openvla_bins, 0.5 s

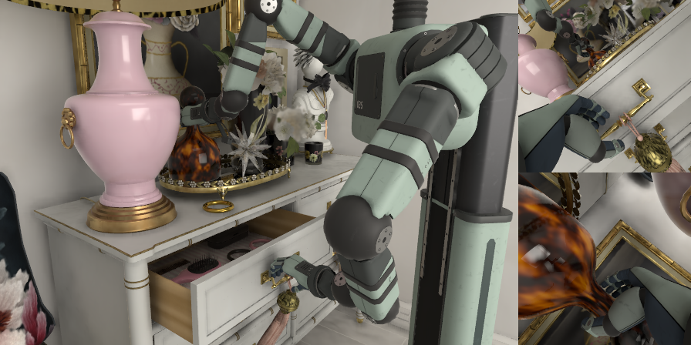R -196 -149 1189, -10 4 99, -99 3 -10, 54, tips 13 7 104, 17 75 105, 3 74 105, -11 74 102. L 67 251 917, -32 60 74, 60 73 -33, 38, tips 12 -14 104, 17 -67 105, 4 -64 105, -11 -66 102. Camera 1116, 0 -97 -23

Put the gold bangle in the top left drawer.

130 127 108 128 128 128 159 128 129 128 128 126 128 128 127 128 128 126 128 137 106 99 128 128 128 104 128 126 129 128 132 128 128 133 129 128 135 129
